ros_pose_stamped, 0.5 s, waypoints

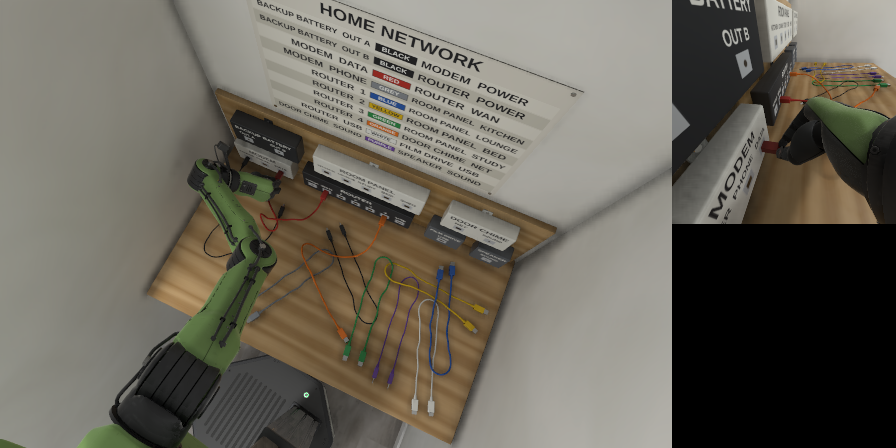R 305 -656 872, 1 -58 -82, -100 -4 2, 0, tips 13 41 124, 16 57 126, 6 44 71, -10 41 62. Base. Camera -133 -318 2063, 17 -26 -95, -84 -55 -1
pose: {position: {x: 0.3049, y: -0.6556, z: 0.8716}, orientation: {x: 0.688, y: -0.660, z: 0.212, w: 0.216}}
gripper: {position: 0.0000}
thumb: {thumb_x: 0.0132, thumb_y: 0.0406, thumb_z: 0.1242}
index: {index_x: 0.0158, index_y: 0.0570, index_z: 0.1264}
middle: {middle_x: 0.0063, middle_y: 0.0439, middle_z: 0.0707}
ring: {ring_x: -0.0098, ring_y: 0.0410, ring_z: 0.0623}
base: {forward: 0.0000, left: 0.0000, turn_left: 0.000}

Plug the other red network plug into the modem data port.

pose: {position: {x: 0.3059, y: -0.6605, z: 0.8709}, orientation: {x: 0.689, y: -0.658, z: 0.215, w: 0.215}}
gripper: {position: 0.0135}
thumb: {thumb_x: 0.0152, thumb_y: 0.0273, thumb_z: 0.1243}
index: {index_x: 0.0145, index_y: 0.0678, index_z: 0.1251}
middle: {middle_x: 0.0063, middle_y: 0.0439, middle_z: 0.0734}
ring: {ring_x: -0.0099, ring_y: 0.0400, ring_z: 0.0654}
base: {forward: 0.0002, left: 0.0000, turn_left: 0.001}
